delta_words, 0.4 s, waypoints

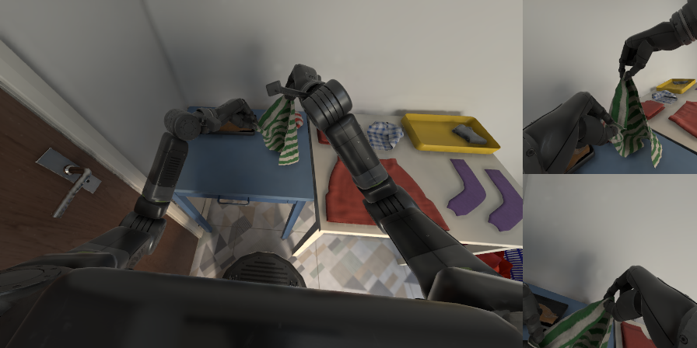R 76 305 485, -25 79 55, 15 -53 83, 0, tips 13 41 123, 18 50 123, 6 45 63, -10 43 56, -22 41 51. L -25 387 446, 64 75 16, -36 48 -80, 0, tips 15 -38 125, 17 -52 126, 6 -45 63, -10 -43 56, -22 -42 51. Base. Head 5 55. Camera 1373, 0 84 54, 100 0 0

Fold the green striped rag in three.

R away 1 ccw 1 tipleft 1t503512495i500491496m500500500r500500500l500500500 L left 9 up 8 away 2 tipaway 0t505461479i508537477m500500500r500501500l501502501 B499500500
